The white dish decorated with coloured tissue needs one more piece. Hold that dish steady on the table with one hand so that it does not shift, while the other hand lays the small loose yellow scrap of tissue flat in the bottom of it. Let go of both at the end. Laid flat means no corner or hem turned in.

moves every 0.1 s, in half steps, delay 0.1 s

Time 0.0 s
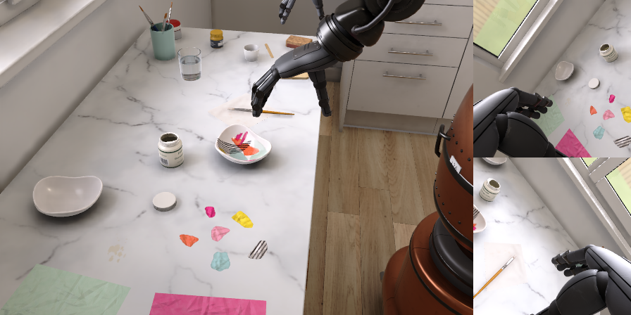C539 R546606519499600500402499519081t513490603i518589604m503590605r489590602e628510505 L526590393500600500598500481081t513510603i518411604m503411605r489410602e616506374

hold
R500504500 L500504500
R500516500e500516500 L500516500e500516500
R500532500e502534500 L500532500e502534500
R502544500e500544500 L502544500e500544500
R500550500e496546501 L502550500e496544501
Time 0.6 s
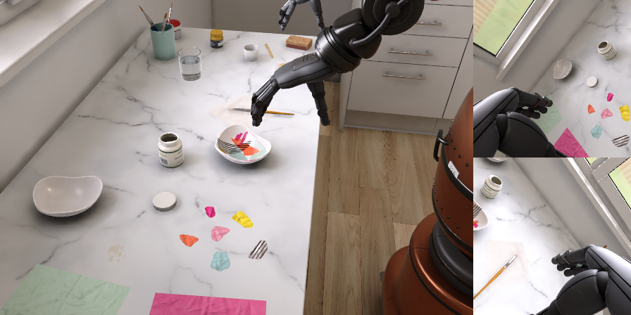C539 R546611519499600500402499519081t513490603i518589604m503590605r489590602e627513505 L526595393501600500598500481081t513510603i518411604m503411605r489410602e616510374

R500548500e496544501 L500548500e498542500
R500544500e498542500 L500544500e498542500
R500536500e502538500 L500538500e500540500
R502538500e500540500 L502538501e500540500
R500538500e500540500 L500538500e500540500
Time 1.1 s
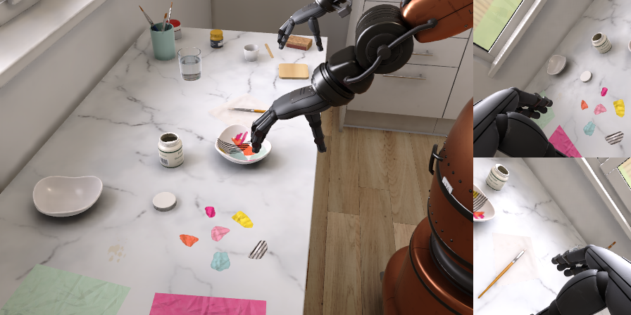C539 R546623519499600500402499519081t513490603i518589604m503590605r489590602e627525505 L526607393500600500598500481081t513510603i518411604m503411605r489410602e616522374

R500538500e502540500 L500536500e502540500
R500528500e506536499 L500528500e506538499
R502514501e508522500 L502514500e506524499
hold
L500498500
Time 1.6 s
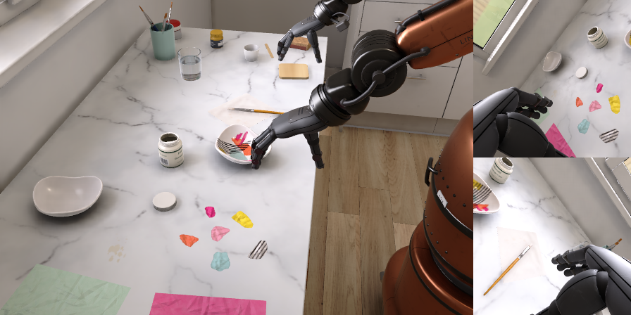C539 R546631519499600500402499519081t513490603i518589604m503590605r489590602e628535505 L526615393501600500598500481081t513510603i518411604m503411605r489410602e616531374

hold
hold
hold
Lm500503500
Li498500500m500520498r500513501
Li496500500m501543483r500537494
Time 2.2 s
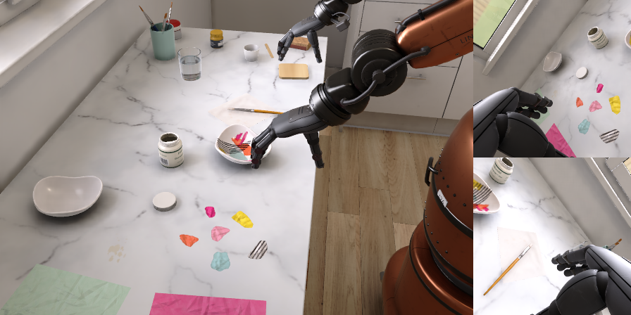C539 R546631519499600500402499519081t513490603i518589604m503590605r489590602e628535505 L526615393500600500598500481081t513510603i518411604m503411605r489410602e616531374

Li496500500m502547463r502553471
Li497500500m501529463r502541456
Lm501511477r502519464
hold
Lm500501495r500501494
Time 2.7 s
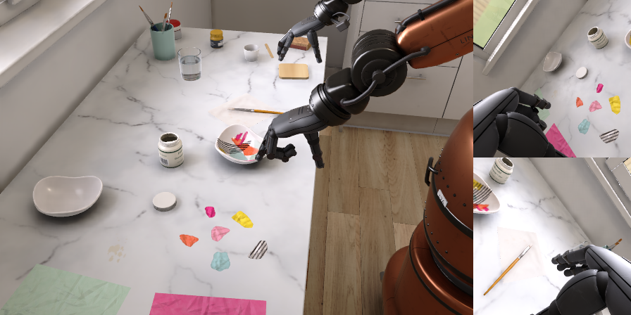C539 R546631519499600500402499519081t513490603i518589604m503590605r489590602e628535505 L526615393500600500598500481061t513510603i513411604m505462567r491467563e616531374

R500500498t500503501i500497501m500496500r500497500 L500500500t500497501i500503501r500500496
R492502494499494502500t500512501i500488501m500488500r500488500 L492514508500508500500t500488501i500511501r500499497
R485504489496486507500m500488500r500488500 L480530519500518500500t500489501
R475508484492480510500t500512500i500489500m500488500r500489500 L470548528500526500500t500487500i500513500
R470510479491474513500t500510500i500490500m500488500r500488500 L463558534500532500500t500489500i500512500
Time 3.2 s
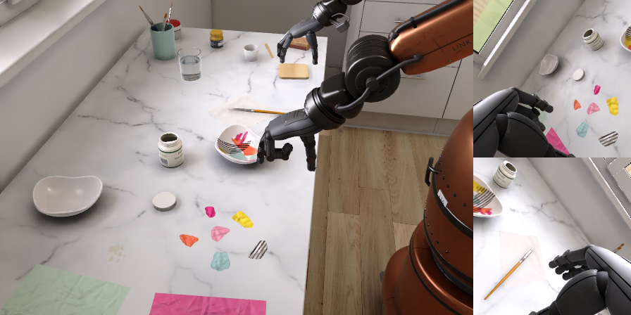C539 R544631517497600498401497514067t513499605i518578606m503580605r490580602e628536508 L524618395501600500597500475046t513501605i513421605m505463562r491466556e613534373

R467512475491472515500t500512500i500489500m500488500r500488500 L460564537500534502500t500488500i500513500
R467512475492472518500t500512500i500489500m500488500r500488500 L460566539500536502500t500487500i500512500
R466512473492472518500t500501500i500501500m500499500r500495500 L460564537500536500500t500489500i500512500
R466512473490472519500t500505499i500498499m500498499r500495500 L460564537500536500500t500492500i500511500
R466512471490472519500t500503500i500495500m500497500 L461560535500534502500t500491500i500505500
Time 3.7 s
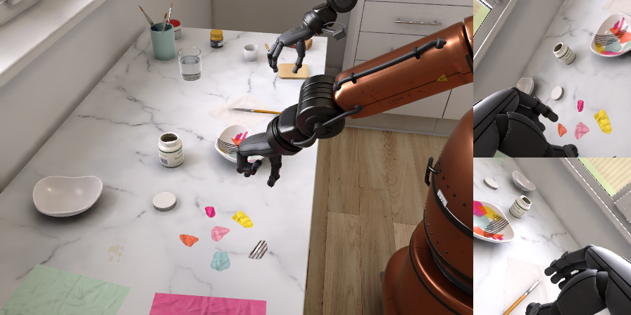C539 R536634511486599490401485492038t513514605i518565606m503564605r490565602e627548527 L515633404500600500586500448023t513486605i513437605m505463562r491466556e596551368

R468512471491472521500i500495500m500495500 L465556534500530502500t500497500i500505500
R470512470491474521500t500501500i500499500m500500501 L470548528500526502500t500496500
R470512470491474521500t500507499i500497499m500498499 L477540522500522500500t500498499i500503499
R469512469493474522500t500502500i500498500m500499500 L482530517500518500500t500492498i500507498m500500499r500500498
R470514470494476524500t500506499i500495499m500497499 L485520514500512502500t500498500i500502500m500500501r500500499
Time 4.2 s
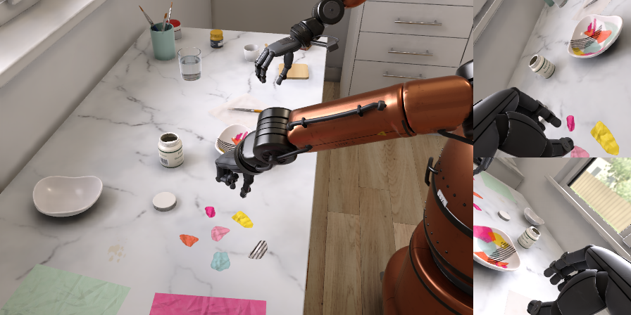C539 R526638503472593476412465468032t513517604i518562605m503562605r490561602e627573544 L504649413500600500566500425009t513477605i513447605m505463562r491466556e584572368

R471514468492476525500t500498500i500500501m500500501 L492510508500506502500t500494499i500505499m500500499r500500499
R472514470491478523500i500501500 L499502504500502500500t500502501i500496501m500500501r500500501
R475514473493480522500m500501500
R477514473495482522500 Li499496501
R480512476494484518500
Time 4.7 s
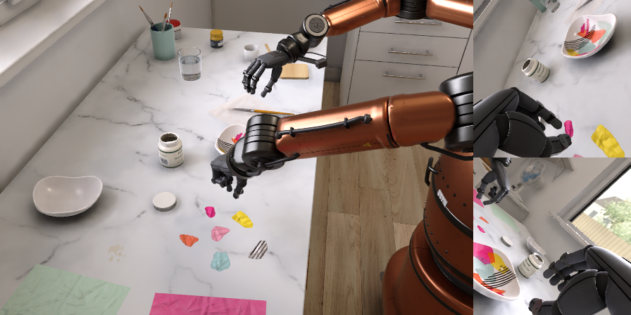C539 R517642495459583463431445453030t513518604i518560605m503561606r490561602e624605547 L502652415500600500561500421005t513473604i513449605m505463562r491466555e582577369

R485510481496488516500
R490508486497492513500
R493504489498494509500
R496502493499496504500
R497500497499498502500
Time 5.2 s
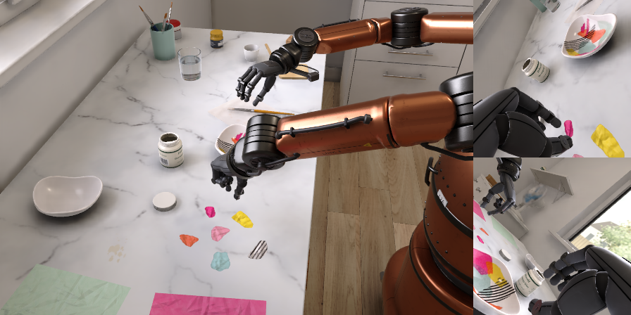C539 R513644490452576456444435449030t513518604i518561605m503561605r490561602e622621542 L503652415500600500561500421007t513474605i513447605m505463563r491466555e582577369

hold
hold
hold
hold
R504522491t500501500r500497500
R506544484t500506500i500497500m500499500
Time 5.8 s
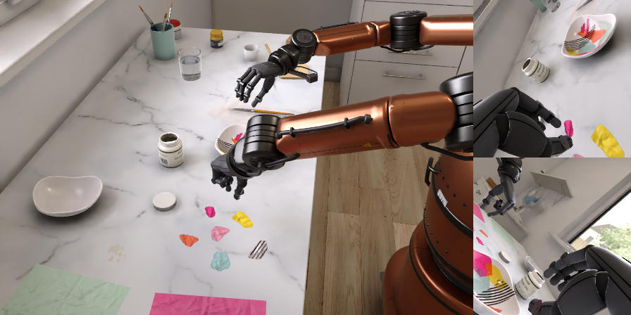C539 R513644490452575455445434449030t513518604i518561605m503561605r490561602e621622541 L503652415500600500561500421007t513474605i513447605m505463563r491466555e582577369

R505558478t500502500i500499500r500498500
R502562477500498500500t501507499i500496500m500498500
R498558476t500501500i500499500m500499500
R493546479t500506499i500497500m500498500
R492530484t500497501i500501500
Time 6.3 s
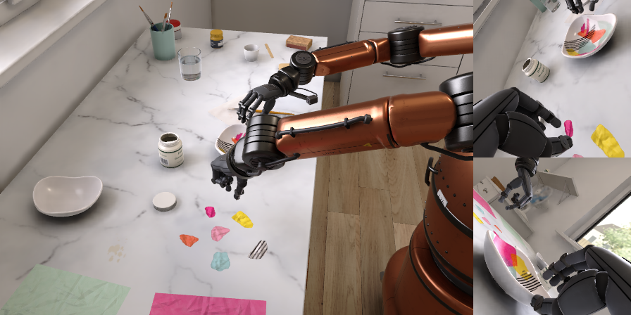C539 R513659484452575455445434448022t513524604i518557605m503559605r490559602e621632536 L503652415500600500561500421007t513474605i513447605m505463563r491466555e582577369

R491520488
R494508493
hold
hold
hold
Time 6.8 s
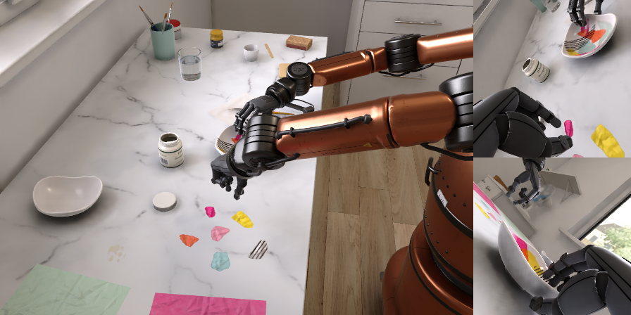C539 R511664481452575455445434448025t513521605i518558605m503558605r490559602e619635532 L503652415500600500561500421007t513474605i513447605m505463563r491466555e582577369

hold
R500500500
Rt500505500i500496500m500496500r500495500 L506508499
L514526499
Rt500505500i500496500m500496500r500494500 L522542497500498500500
Rt500505500i500496500m500496500r500494500 L524550498
Rt500505500i500496500m500496500r500494500 L520548499
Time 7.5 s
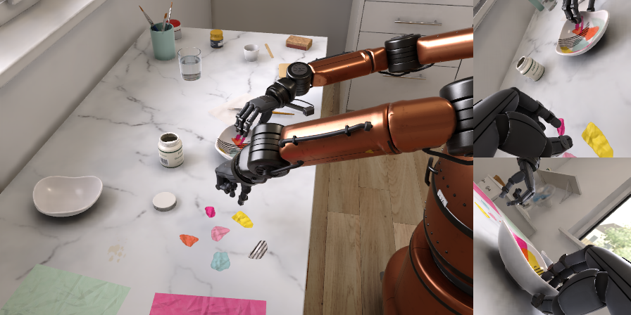C539 R511664481452575455445434448017t513525605i518555605m503554605r490554602e619635532 L505657414500600500562500421007t513474605i513447605m505463563r491466555e582578368

Rt499500500i500496500m500495500r500494500 L512544499
Ri500495500m500495500r500499499 L506534499
Rt500499499i500495500m500495500r500500499 L504524499
Ri500495500m500495500 L502514500
Ri500495500m500495500 L500506500
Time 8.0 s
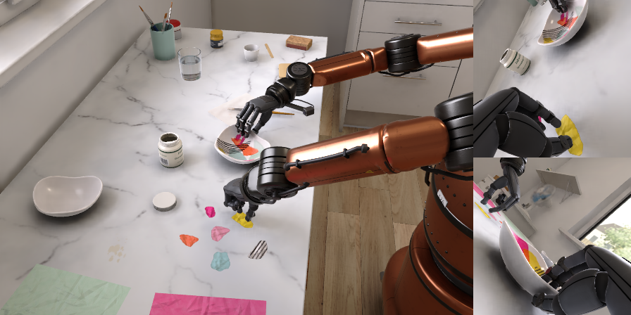C539 R511664481452575455445434448010t512526605i518548605m503547605r489550602e619635532 L508668414500600500562500422007t513474605i513447605m505463563r491466555e582582367

Ri500495500m500496500
Rt500505499i500498499m500500499
Rt500506499
Rt500506499i500500499m500500499
Rm500498500r500499500
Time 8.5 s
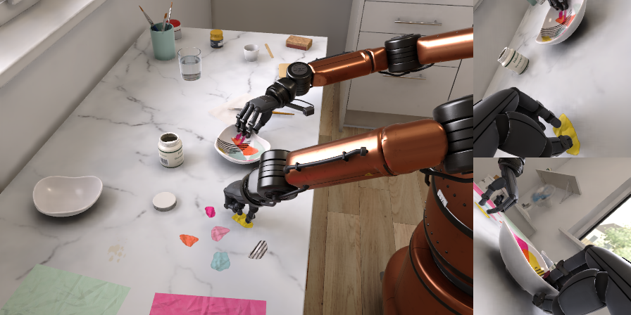C539 R511664481452575455445434448004t512527604i518542605m503544605r489550602e619635532 L508669414500600500562500422007t513474605i513447605m505463563r491466555e582583367

L500498500
hold
L500498500
Rr500498499
hold
hold
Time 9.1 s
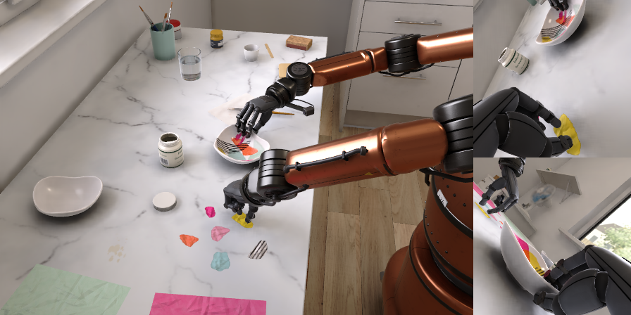C539 R511664481452575455445434448003t512528604i518543605m503544605r489550602e619635532 L508669414500600500562500422007t513474605i513447605m505463563r491466555e582583367

Rr500499500 L502502500
L502504500
Rt501504499 L500506500
L500508500
L500508500
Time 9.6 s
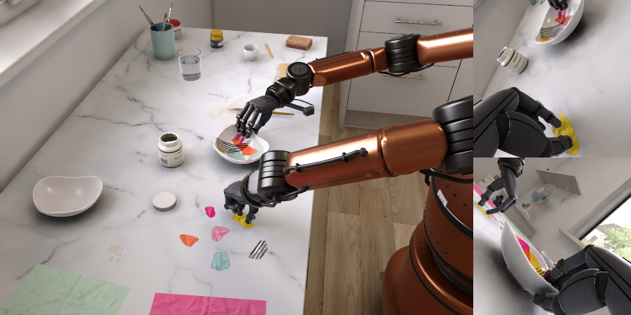C539 R511664481452575455445434448003t512528604i518543605m503544605r489550602e619635532 L508670414500600500562500422007t513474605i513447605m505463563r491466555e581584367

L502508500
hold
R500500500
Lt499499500
Rt500504499
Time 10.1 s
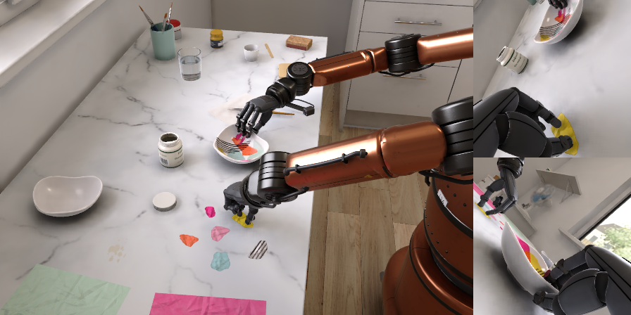C539 R512664481452575455445434448003t513528604i518543605m503544605r489549602e619635532 L508670414500600500562501422007t513475605i513448605m505463563r491466555e581584367

Lt500494500i501505500
hold
Lt500494500i501506500
Rr500498499 Lt500492499i501506500
Lt499492499i500505500
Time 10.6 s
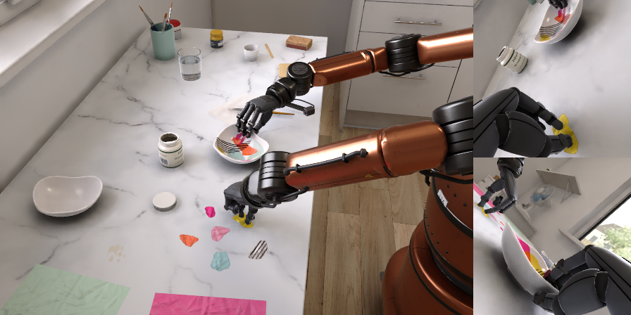C539 R512664481452575455445434448003t513528604i518543605m503544605r489549602e619635532 L508670414500600500562500422003t513473605i514452606m505463563r491466555e581584367

Lt500491499i501506499
Rr501499500 L500508502t500492499i501506498
Lt500492499i501505498
L500506500t500491499
L500508500t500492498i500503499
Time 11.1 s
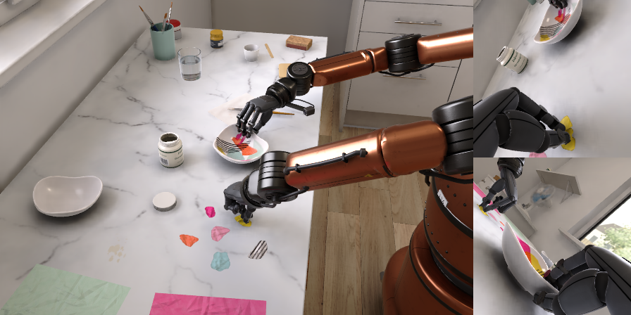C539 R512664481452575455445434448003t513528604i518543605m503544605r490549602e619635532 L508670414500600500562500422000t513468606i514457605m505463563r491466555e581584367

L500508500t501488496i501507498m500500498r500500498
Lt501485495i502510496m500500497
Lr500500497
Lm500500497
Lr500500498
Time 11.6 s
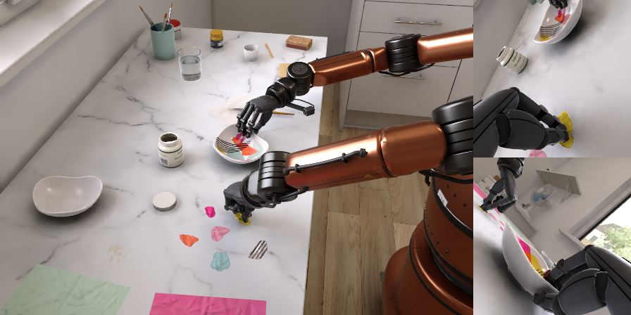C539 R512664481452575455445434448003t513528604i518543605m503544605r490549602e619635532 L508670414500600500562500422000t512466605i516459605m505463560r491466554e581584367

Lm500500497r500500498
L500506500r500500498
L500504500t501488496m500500497r500500498
L500490500t501490497i499507497r500499498
Rt500503499 L500472500t501491497i499506498
L500460502t502492498
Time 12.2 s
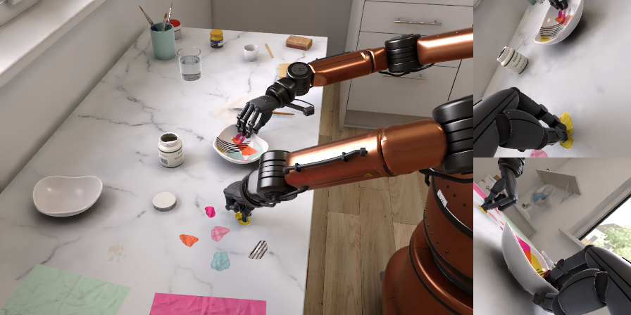C539 R511664481452575455445434448003t513528604i518543605m503544605r490549602e619635532 L508669414500600500562500422000t511465605i516458605m505463555r491466550e582583367

L502464501i501506498m500500501r500500501
L502478500t502493498i501506498m500500502
Lt502497499i499500500m500500503r500501502
Li499500500m500500504r500501503
Li500501500m500500504r500501504
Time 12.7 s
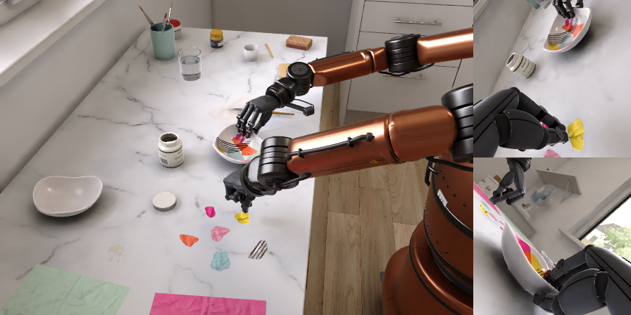C539 R511664481452575455445434448003t513527604i518543605m503544605r490549602e619635532 L508662414500600500562500422000t511466606i514457605m505463557r491466551e583578366

Lt501495498i500503499
Rr499500500 Lm500500502
R500498500
Li501504499
Lt502495499m500500499
R500498502 Lr500500499
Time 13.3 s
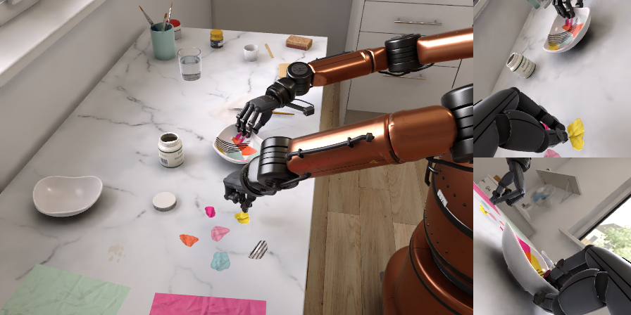C539 R511664481452575455445434448003t513528604i518543605m503544605r489549602e619635532 L508662414500600500562500422000t511466605i514457605m505463561r491466554e583579366

Li500503499
Lt501496498i500502499
Lt501496499r500500501
Li500501500m500500501
Lt501497499i500498500
Lr500500501
Lt501496499i501500500m500500501
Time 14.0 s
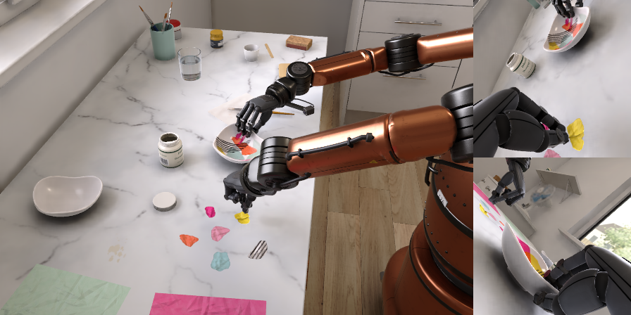C539 R511664482452575455445434448003t513528604i518543605m503544605r489549602e619635532 L508662414500600500562500422000t511467605i514458605m505463561r491466554e583579366

hold
Lt501496499i500499500
Lt501497499
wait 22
L500504500498514500500t501497499i500498500
L499508502498526500500t501500499i499496501
L499512502500532498500t501503499i499493501
L499510502500532498500t501504499i499490501r500500501
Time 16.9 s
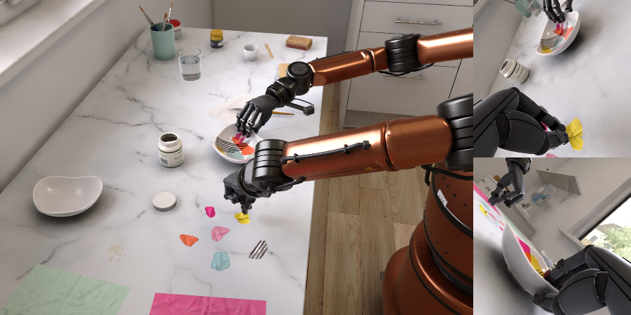C539 R511664482452575455445434448003t512528604i518543605m503544605r489549602e619635532 L508663414500600499554500416000t511468605i515458605m505463562r491466555e582582366

L501510504500532500500i499493500
L501510504498530500500
L500512500498520499500
L498514500
L500512500500500500500
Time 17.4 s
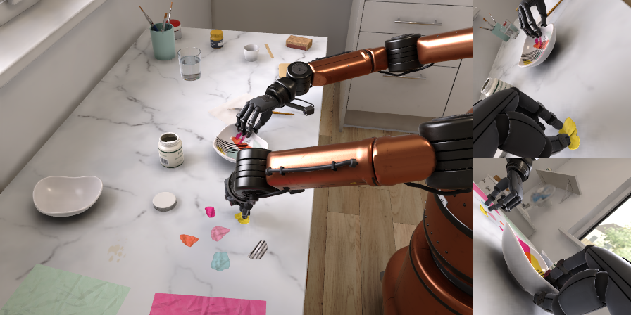C539 R511664482452575455445434448003t512528604i518543605m503544605r489549602e619635532 L508667415501600498530498405002t512471604i514451605m505463562r491466556e579592369

L500508500t500499500
L502506500
hold
hold
hold
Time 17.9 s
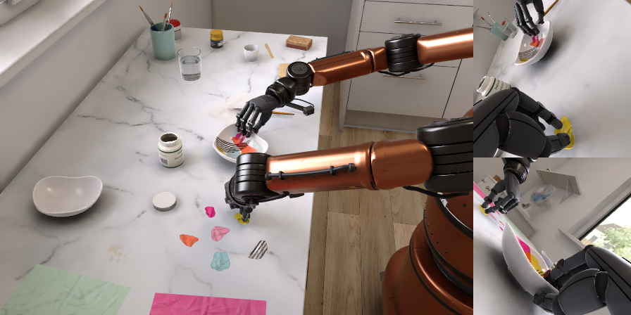C539 R511664482452575455445434448003t512528604i518543605m503544605r489549602e619635532 L508669415501600498530498405001t512471604i513450605m505463562r491466556e579593369

L500502500
L500506500
L500508500
L500506500
L500506500i500501500r500500499
hold
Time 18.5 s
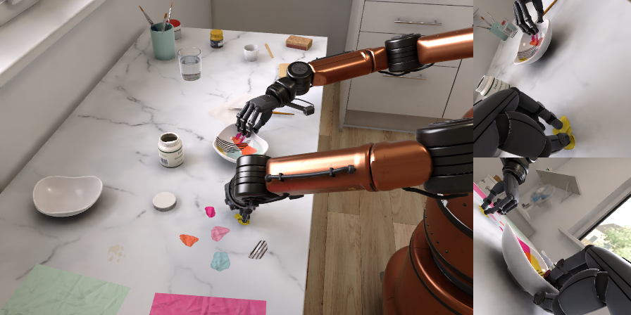C539 R512664482452575455445434448003t512528604i518543605m503544605r489549602e619635532 L508670415500600499530499405001t512471604i514451605m505463562r491466556e579594370

Lm500500499
Lr500500499
hold
L501506498500500500500t500497499i500503499m500500499r500500498
Lt501496499i501504499m500500497r500500498
L501506496500500500500t501496499r500500498
Li500503499m500500497r500500498
L501504498500500500500m500500497
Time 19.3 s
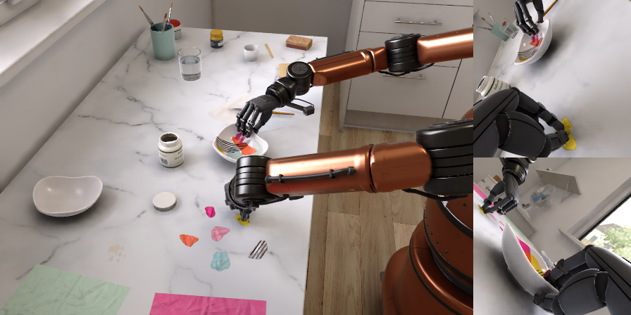C539 R512664482452575455445434448003t512528604i518543605m503544605r489549602e619635532 L508670415500600499530499405000t513467603i514455604m505463558r491466552e579594369

Lt500499500r500499498
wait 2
L501482498
L502458500
L501430510500496500500t500501500i500499500m500500501
L500416523500490500500r500500501
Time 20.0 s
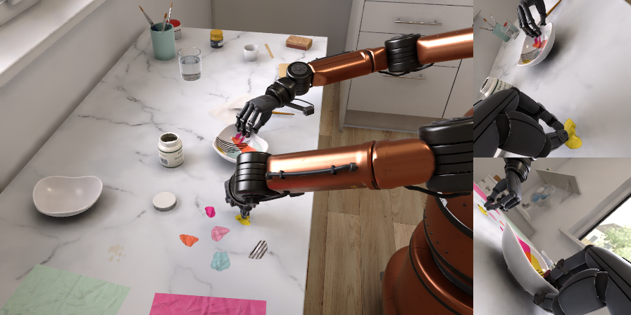C539 R511664481452575455445434448003t512528604i518543605m503544605r489549602e619635532 L508666415500600499530499405000t513467603i514456604m505463556r491465550e580591369

L500438531500484500500t500499501i500500501m500500506r500501505
L501474520
Li500501501
Lt500497500i500503500
L501504498t500497500r500500501
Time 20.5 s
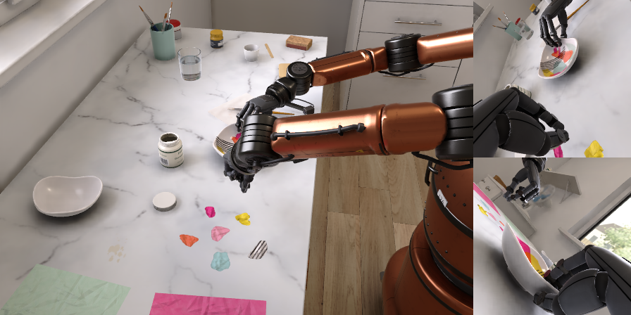C539 R511664482452575455445434448003t512528604i518543605m503544605r489549602e619635532 L508654420500600499538499407000t513467604i514455605m505463562r491466555e581581370

L502518491500504500500t500499500i500501500
L500534484500508500500t500503500i500497500
L498544478502510500500t500505500i500495500
L499544482502510500500i499495500
L501540487
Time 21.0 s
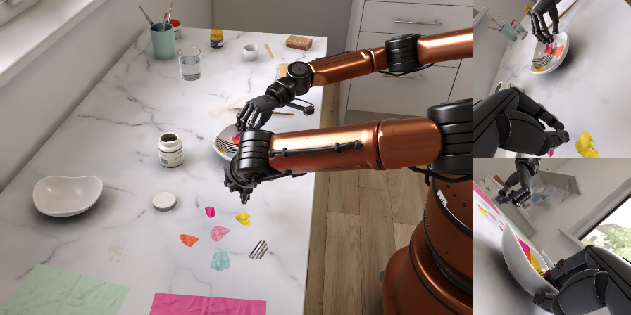C539 R511664482452575455445434448003t512528604i518543605m503544605r489549602e619635532 L508659418500600499534499406000t513467605i514455605m505463562r491466556e580587369

L502534491500502502500
L501524496
L500516500500502500500
hold
hold
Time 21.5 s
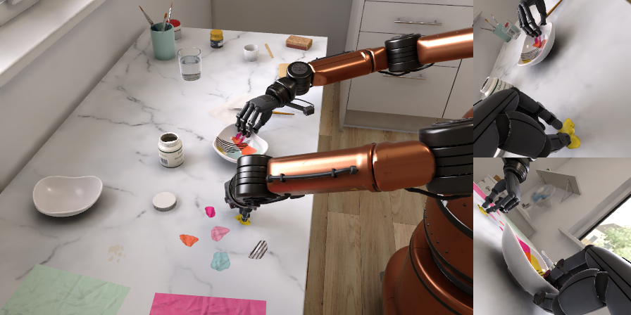C539 R511664482452575455445434448003t512528604i518543605m503544605r489549602e619635532 L508669415500600500530500405002t513471605i513450606m505463562r491466556e579594369

hold
L502500500
L503502497502500501500
L505504495504500501500
L503506495504500501500
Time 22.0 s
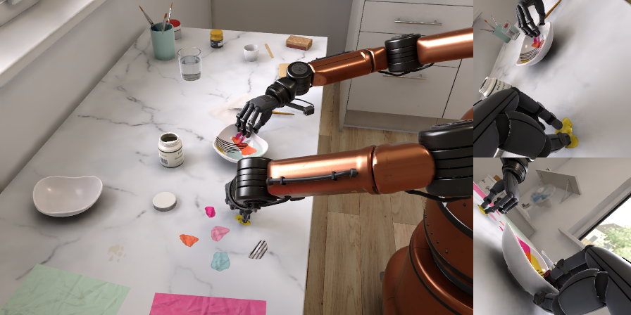C539 R511664482452575455445434448003t512528604i518543605m503544605r489549602e619635532 L508669415500600501530501404002t513471605i513450606m505463562r491466556e580594368

L502508500
L500508502
L500510502
hold
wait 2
L502508501498500499500
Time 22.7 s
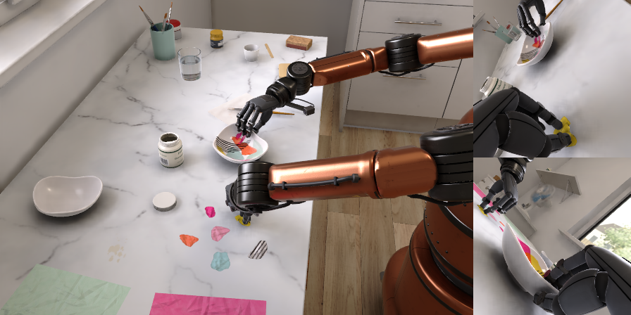C539 R512664482452575455445434448003t512528604i518543605m503544605r489549602e619635532 L508670414499600503530503405002t513471605i513450606m505463562r491466556e580595367

hold
L500508502498500499500
Lt499500499
L502508500
Lt499499499
